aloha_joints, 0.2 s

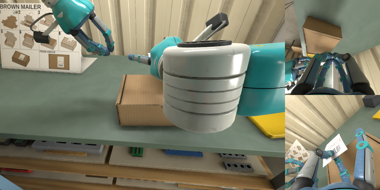R joints 57 23 -83 113 -18 -98 -87, 477 -35 174, 97 4 -25, -25 -2 -97, 0, tips 0 -2 118, 76 0 122, 0 5 120, -80 0 120. L joints 58 49 -53 103 80 -63 -52, 499 111 185, 23 -53 -82, 42 81 -41, 4, tips 0 9 124, 9 0 124, 0 -9 123, -9 0 123. Torso joints 536. Base. Head 3 37. Camera 163 4 294, 79 4 -61, 5 -100 0
[1.018, 0.860, -0.928, 1.803, 1.388, -1.095, -0.909, 0.03, 0.000, 0.009, 0.124, 0.009, 0.000, 0.124, 0.000, -0.009, 0.123, -0.009, 0.000, 0.123, 0.996, 0.397, -1.447, 1.979, -0.322, -1.712, -1.514, 0.00, 0.000, -0.002, 0.118, 0.076, 0.000, 0.122, 0.000, 0.005, 0.120, -0.080, 0.000, 0.120, 0.536, 0.000, 0.000, 0.000, 0.047, 0.651]

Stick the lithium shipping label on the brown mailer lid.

[1.018, 0.860, -0.928, 1.803, 1.388, -1.095, -0.909, 0.03, 0.000, 0.009, 0.124, 0.009, 0.000, 0.123, 0.000, -0.008, 0.123, -0.009, 0.000, 0.123, 0.970, 0.394, -1.471, 1.968, -0.336, -1.696, -1.497, 0.00, 0.000, 0.017, 0.104, 0.076, 0.000, 0.122, 0.000, -0.022, 0.096, -0.085, 0.000, 0.117, 0.536, 0.000, 0.000, 0.000, 0.046, 0.650]
